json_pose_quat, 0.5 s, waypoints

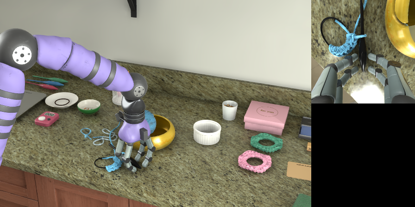R 427 -263 16, 0 0 -100, 87 -49 0, 23, tips 18 -19 147, 18 20 147, -18 20 147, -18 -20 147. Camera -583 -729 790, 82 33 -46, 37 -93 0
{"arm": {"position": [0.427, -0.263, 0.016], "rotation": [0.002, 0.864, 0.504, 0.002], "gripper": 0.023, "thumb": [0.018, -0.019, 0.147], "index": [0.018, 0.020, 0.147], "middle": [-0.018, 0.020, 0.147], "ring": [-0.018, -0.020, 0.147]}}

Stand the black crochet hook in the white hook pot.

{"arm": {"gripper": 0.016, "thumb": [0.018, -0.016, 0.146], "index": [0.018, 0.016, 0.147], "middle": [-0.018, 0.010, 0.147], "ring": [-0.018, -0.010, 0.147]}}
